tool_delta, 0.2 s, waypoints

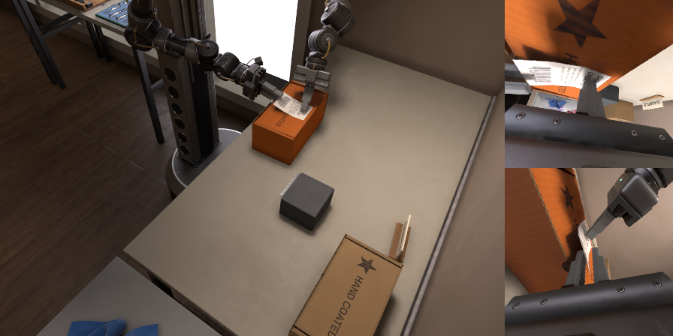R 95 741 941, 83 19 -52, 16 -98 -10, 13. L 178 749 900, -23 79 -57, 93 0 -37, 0. Base. Camera 884, 1 76 65, 100 -1 0

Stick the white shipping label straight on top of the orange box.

R500500480500500500500 L501500502499501501502
